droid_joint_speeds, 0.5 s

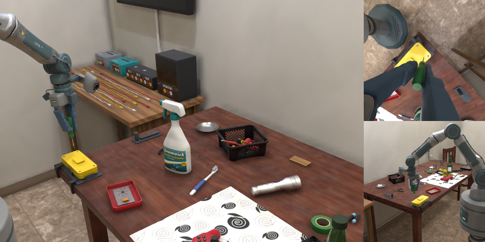R joints 18 30 102 -7 51 96, 531 -184 149, -7 -8 -99, 95 -32 -4, 17. Torso joints 108. Base. Camera -763 -755 780, 90 11 -42, 9 -99 -5

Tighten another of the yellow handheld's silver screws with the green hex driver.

[0.00, -0.15, 0.24, 0.05, -0.30, -2.12, 1.00, 0.000, 0.000, 0.000, 0.000]
